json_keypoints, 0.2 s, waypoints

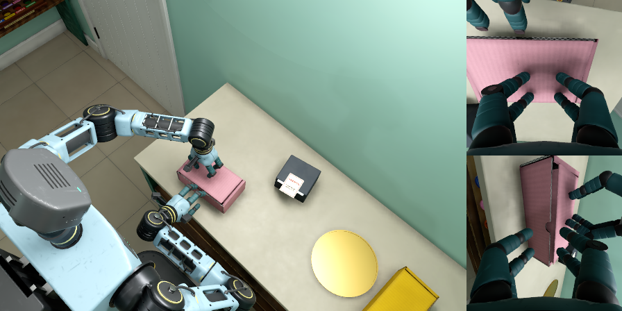R 378 -11 87, 79 5 -62, 62 4 79, 39, tips 18 -24 131, 19 31 133, -19 28 132, -19 -25 131. L 483 39 96, 0 0 -100, -7 100 0, 38, tips 18 25 131, 19 -29 132, -19 -25 131, -19 25 131. Base. Camera 111 -406 1270, 35 30 -89, 66 -75 1
{"right": {"points": [283.7, -17.3, 161.2, 359.8, -12.4, 64.0, 396.2, -10.1, 110.5], "thumb": [18.3, -24.4, 130.6], "index": [18.6, 31.0, 132.5], "middle": [-18.6, 28.3, 131.8], "ring": [-18.6, -24.5, 131.2]}, "left": {"points": [482.9, 39.2, 215.5, 481.1, 67.9, 95.5, 485.0, 10.0, 95.6], "thumb": [18.3, 25.0, 131.3], "index": [18.6, -29.3, 132.1], "middle": [-18.6, -24.9, 130.9], "ring": [-18.6, 24.7, 130.8]}, "base": [0.0, 0.0, 0.000]}

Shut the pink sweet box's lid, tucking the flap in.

{"right": {"points": [279.1, -18.7, 163.7, 357.0, -14.0, 68.7, 390.0, -11.9, 110.8], "thumb": [18.2, -24.7, 130.3], "index": [18.6, 24.8, 131.5], "middle": [-18.6, 24.7, 130.9], "ring": [-18.6, -24.9, 131.3]}, "left": {"points": [481.3, 37.8, 201.5, 479.7, 66.3, 81.5, 483.5, 8.9, 81.6], "thumb": [18.4, 25.1, 131.3], "index": [18.6, -28.0, 132.1], "middle": [-18.6, -25.4, 130.7], "ring": [-18.6, 25.0, 130.9]}, "base": [0.1, 0.0, 0.000]}
